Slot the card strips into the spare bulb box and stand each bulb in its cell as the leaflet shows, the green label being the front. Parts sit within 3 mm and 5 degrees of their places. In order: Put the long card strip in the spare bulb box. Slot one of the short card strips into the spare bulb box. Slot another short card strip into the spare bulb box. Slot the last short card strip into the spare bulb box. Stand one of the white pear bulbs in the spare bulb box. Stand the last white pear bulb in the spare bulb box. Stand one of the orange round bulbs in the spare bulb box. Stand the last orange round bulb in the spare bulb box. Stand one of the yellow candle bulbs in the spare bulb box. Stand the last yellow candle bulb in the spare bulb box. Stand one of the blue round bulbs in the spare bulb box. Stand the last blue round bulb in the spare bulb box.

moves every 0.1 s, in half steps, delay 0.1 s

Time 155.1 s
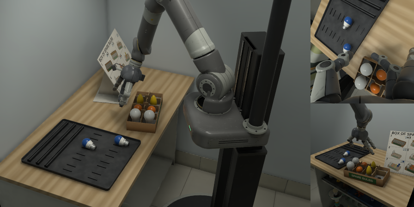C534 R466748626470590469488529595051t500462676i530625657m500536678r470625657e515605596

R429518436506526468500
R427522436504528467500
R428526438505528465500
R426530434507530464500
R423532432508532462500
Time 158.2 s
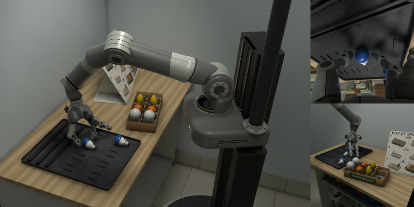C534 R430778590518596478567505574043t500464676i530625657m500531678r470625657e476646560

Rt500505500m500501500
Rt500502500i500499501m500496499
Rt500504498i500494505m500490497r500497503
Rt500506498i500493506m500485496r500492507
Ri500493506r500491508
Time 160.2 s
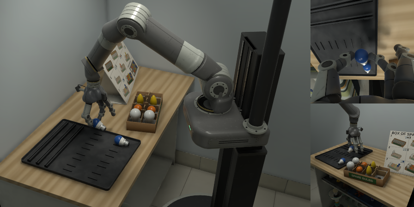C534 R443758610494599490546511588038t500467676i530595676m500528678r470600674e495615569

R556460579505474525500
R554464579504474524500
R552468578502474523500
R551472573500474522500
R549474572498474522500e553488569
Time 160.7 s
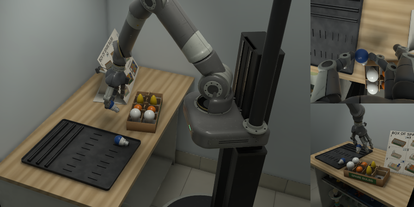C534 R458747632473596491519515597038t500467676i530594676m500528678r470596676e514603591

R550476575497472524500e546500570
R550478577494470525500
R552482578491470525500
R551488580488470526500
R551494583486468529500
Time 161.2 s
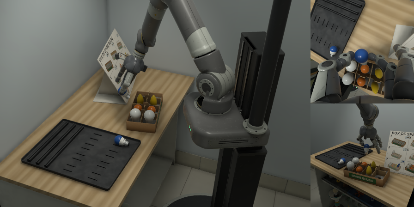C534 R472741653456587476487520597038t500467676i530594676m500528678r470596676e526607613

R553498584485466531500
R554504582482466531500
R551510580481466533500
R546518572480468532500
R540522564481472530500
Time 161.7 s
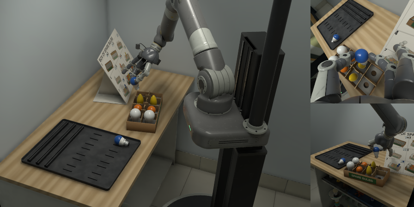C534 R486741675445566448450524583038t500467676i530594676m500528678r470596676e541631643

R534522555483476527500
R526518541487482520500
R517514525490488512500
R507508512494494506500
hold
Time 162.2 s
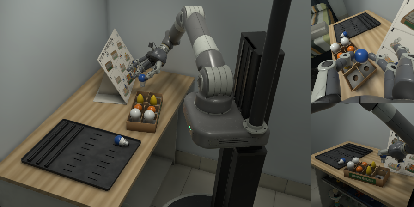C534 R494745686445547431432522569038t500467676i530594676m500528678r470596676e549655656

hold
hold
R498500499499500502500
hold
R501506498
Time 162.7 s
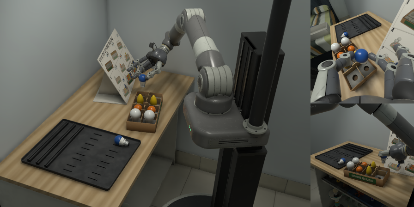C534 R494745686445546430431522569038t500467676i530594676m500528678r470596676e550655656

R500516500
R498530499
R498540499
R498548499
R500550500
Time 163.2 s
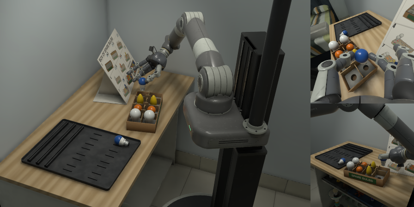C534 R494753686445546430431522569038t500467676i530594676m500528678r470596676e549663658

R500546500
R500540500
R501534498
R501526498
R500522500
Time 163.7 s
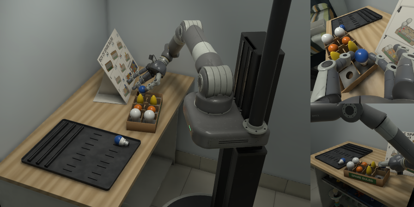C534 R494764686445546430431522569038t500467676i530594676m500528678r470596676e549672659

R500520500
R500518500
R500512500
R500506500
hold
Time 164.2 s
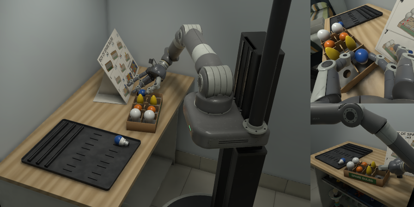C534 R494769686445546430431522569038t500467676i530594676m500528678r470596676e549675659

hold
Rm500489497r500499500
Rt500504499m500495499
Rt500499500m500501500r500501500
Rt500498500m500502500r500501500
Rt500497500m500502500
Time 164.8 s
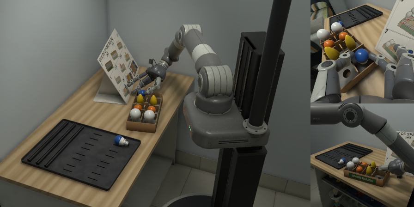C534 R494769686445546430431522569041t500466676i530594676m500530678r470596676e549675659

Rt500496500m500503500
Rt500497500i500504498m500504500r500503498
Rt500499500i500515492r500515492
Ri500520489r500517490
Ri500520488r500516490
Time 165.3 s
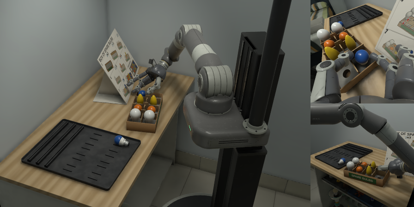C534 R494769686445546430431522569048t500463676i530607670m500534678r470608670e549675659

Ri500516489m500501500r500511492
Ri500511492r500512491
Rr500509492
Rt500499500i500503497m500501500
R500492500i500502498r500504496
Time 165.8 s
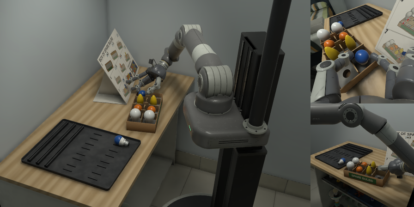C534 R494769686445546430431522569049t500463676i530622659m500535678r470620661e549675659

R500480500i500503497m500501500r500505496
R496462495504502498500i500504496m500501500
R488446485510506492500r500505496
R479444477516510486500r500501498
R473454468519514481500
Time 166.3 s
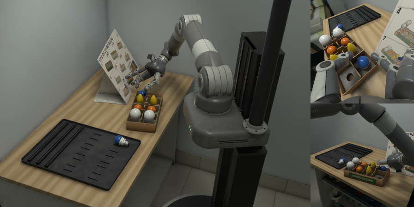C534 R491758684445554437436521574050t500462676i530622660m500536678r470624657e546655656

R469462463523516479500i500505496r500501499
R468466458525518476500r500505496
R466470450528520475500i500503497r500505496
R462474440529522473500e443388397
R460478432530524472500
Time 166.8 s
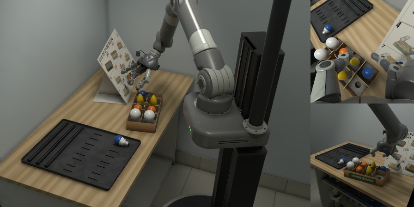C534 R482750671450578463456514589051t500462676i530625656m500536678r470625657e533622634

R459484426531526470500
R464492420529526469500e463426384
R466496416526526471500e476442397
R470502424521522475500e480460416
R474506433517518477500e477478428
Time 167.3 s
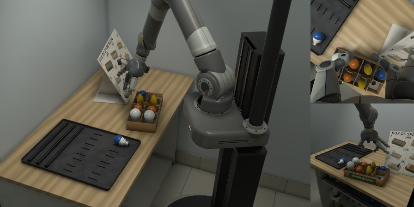C534 R472749651468595495482499598051t500462676i530625656m500536678r470624658e524603605

R475506439515516481500e467488429
R478508438512516481500e458494428
R479510437509514482500e454500428
R482514439509514482500e453508425
R483516437509514482500e452514419
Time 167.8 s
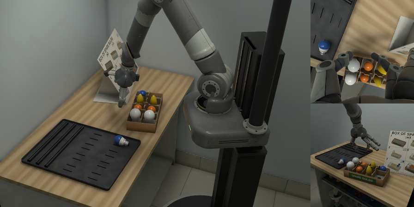C534 R467751634484598509497490599051t500462676i530625656m500536678r470624658e514601585

R485518431507514481500e452518415
R484520425507516481500e452524415
R485522419507518478500e454530416
R488528407505518474500e452540408
R490530404505518474500e453548406
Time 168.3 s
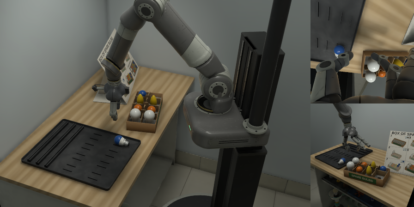C534 R464757612506599516511484598051t500462676i530625656m500536678r470624658e502608562

R495530407505516474500e460548418
R499526423502514478500e471542438
R500518448500510486500e480532461
R499510471498504492500e489518481
R500504488e495506497
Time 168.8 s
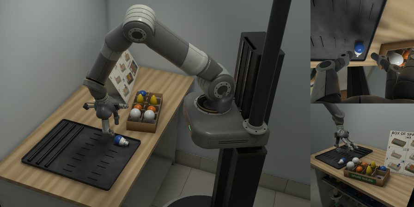C534 R463762594524596516519479596051t500462676i530625656m500536678r470624658e495618546

hold
hold
R502512501
R503526502
R507542504
